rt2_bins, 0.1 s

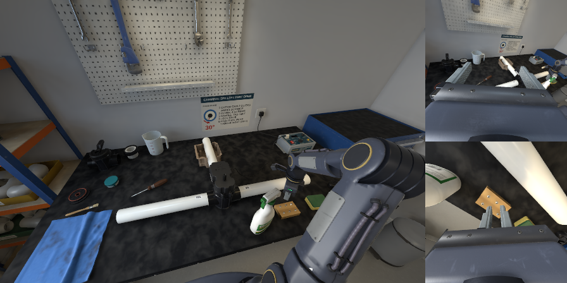R 376 -463 104, -5 -4 -100, 70 -71 -1, 18. L 283 363 504, 86 -47 -19, -46 -88 10, 110. Base. Camera 56 -20 744, 78 -18 -60, -23 -97 0

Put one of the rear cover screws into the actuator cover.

0 128 128 117 128 128 128 220 128 128 128 128 128 128 0 128 128 128
